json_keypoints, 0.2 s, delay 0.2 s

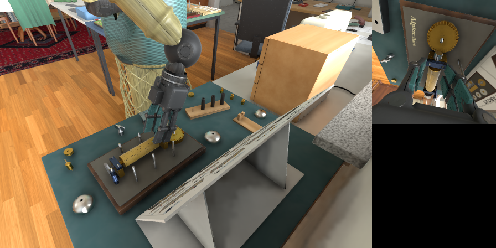R 668 -238 88, 6 -40 -92, 99 15 0, 44. Base. Camera 1069 -358 470, -67 35 -65, 47 88 -1
{"arm": {"points": [660.7, -190.6, 197.9, 636.0, -242.9, 88.0, 699.0, -233.3, 87.8]}, "base": [0.0, 0.0, 0.000]}

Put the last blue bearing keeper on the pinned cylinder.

{"arm": {"points": [660.8, -190.5, 191.4, 640.3, -242.1, 81.5, 695.0, -233.8, 81.3]}}
